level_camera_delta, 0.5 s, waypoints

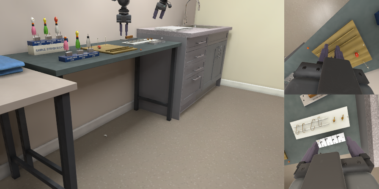R 140 57 2113, -27 94 21, 61 0 80, 94. L -118 155 1565, 0 100 0, -99 0 -11, 24. Base. Camera 1099, 1 35 94, 100 -3 0

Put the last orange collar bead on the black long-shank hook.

R500500500 L619568608500461500500
